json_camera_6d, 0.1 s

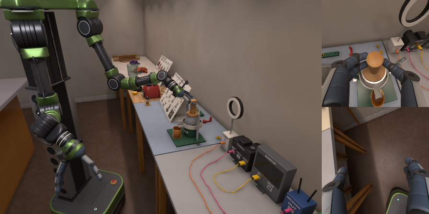R -292 268 711, 24 97 -4, -97 24 -5, 126, tips 0 -75 146, 12 74 147, -12 74 147. L 197 -33 1227, 79 55 29, 2 45 -89, 28, tips 0 22 144, 12 -23 146, -12 -23 146. Base. Camera 745, 0 -90 -43
{"right": {"position": [-0.292, 0.268, 0.711], "rotation": [0.042, -0.050, -0.998, -0.970, 0.238, -0.052], "gripper": 0.126, "thumb": [0.000, -0.075, 0.146], "index": [0.012, 0.074, 0.147], "middle": [-0.012, 0.074, 0.147]}, "left": {"position": [0.197, -0.033, 1.227], "rotation": [0.619, -0.705, -0.347, 0.017, 0.454, -0.891], "gripper": 0.028, "thumb": [0.000, 0.022, 0.144], "index": [0.012, -0.023, 0.146], "middle": [-0.012, -0.023, 0.146]}, "base": [0.000, 0.000, 0.000]}

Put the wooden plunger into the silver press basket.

{"right": {"position": [-0.293, 0.268, 0.711], "rotation": [0.042, -0.049, -0.998, -0.970, 0.237, -0.053], "gripper": 0.126, "thumb": [0.000, -0.075, 0.146], "index": [0.012, 0.074, 0.147], "middle": [-0.012, 0.074, 0.147]}, "left": {"position": [0.197, -0.015, 1.235], "rotation": [0.619, -0.705, -0.347, 0.017, 0.454, -0.891], "gripper": 0.014, "thumb": [0.000, 0.001, 0.136], "index": [0.012, -0.004, 0.140], "middle": [-0.012, -0.004, 0.140]}, "base": [0.000, 0.000, 0.000]}
